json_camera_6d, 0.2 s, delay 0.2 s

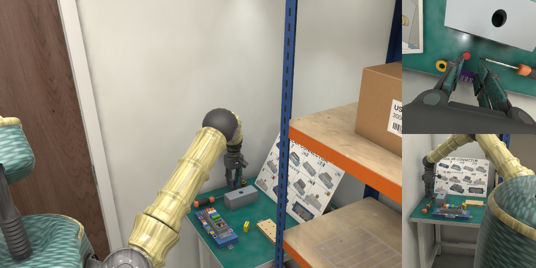R 159 228 1731, 5 90 44, -91 22 -34, 31. Camera 1009, -6 -90 -43
{"arm": {"position": [0.159, 0.228, 1.731], "rotation": [0.402, 0.381, -0.833, -0.914, 0.219, -0.341], "gripper": 0.031}}

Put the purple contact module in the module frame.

{"arm": {"position": [0.139, 0.211, 1.655], "rotation": [0.402, 0.376, -0.835, -0.914, 0.215, -0.344], "gripper": 0.000}}
